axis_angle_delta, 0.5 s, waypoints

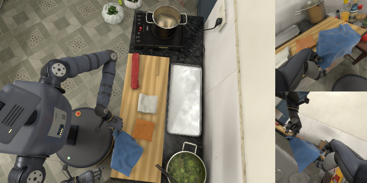R 288 -200 766, 69 43 -59, 56 22 80, 17, tips 15 25 125, 16 70 125, 7 43 74, -10 41 66, -21 39 60. L 337 32 778, -17 -24 -96, -98 17 13, 17, tips 15 -24 125, 15 -69 125, 7 -44 74, -10 -40 66, -22 -39 60. Base. Camera 484 -89 2007, -2 31 -95, 99 11 1

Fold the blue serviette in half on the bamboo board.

right position: 1.5 -0.1 2.2; rotation: -0.28 0.95 -0.11 16.8; gripper: 1.7; thumb: 0.0 0.0 0.0; index: 0.0 0.0 0.0; middle: 0.0 -0.1 0.0; ring: 0.0 0.0 0.0; little: 0.0 0.0 0.0
left position: -0.2 0.1 -0.3; rotation: 0.43 0.90 0.05 0.5; thumb: 0.0 0.0 0.0; index: 0.0 0.1 0.0; middle: 0.0 0.0 0.0; ring: 0.0 0.0 0.0; little: 0.0 0.0 0.0
base: 0.0 0.0 0.0
